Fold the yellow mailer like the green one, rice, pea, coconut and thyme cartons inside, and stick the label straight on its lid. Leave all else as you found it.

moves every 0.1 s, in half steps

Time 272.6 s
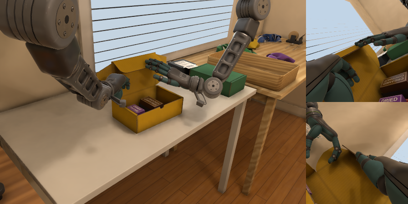C527 R511602489424554536441419498029t555604574i527642599m504653602r483644598e602527516 L478604466514579560480562424055t515488624i521418625m504418625r487417622e458517357

R523444480482502480500i499497503 L495494464
R514442485481500482500i499497502 L492492453
R508438491483500484500i499498501 L494492454
R505436497483500484500e539456529 L495492456
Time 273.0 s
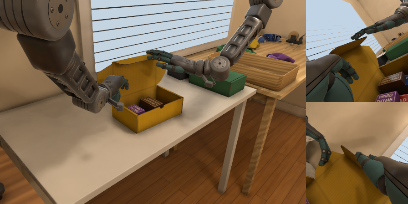C527 R515591486433569528430429508027t555604574i526639601m504653602r483644598e613517520 L477603457514579560480562424067t515494624i521412625m503412625r487412622e457512352

R503440497483500484500i500501499e531460527 L495492458
R500462498i501504497 L496496472
R500486498497500497500 L498498489
R500498500i500502498
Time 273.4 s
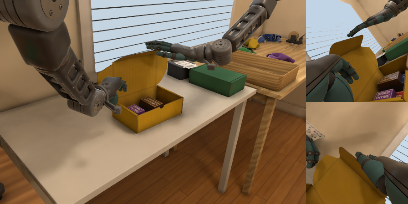C527 R515583485439576522425435513029t555604574i527643598m504653602r483644598e618511524 L476602451514579560480562424067t515494624i521412625m503412625r487412622e457508350

hold
R503498507 L496502501500498500500
R517490534496506499500 L480502500498488500500
R531480566492512498500 L464504498496478499500e531498490
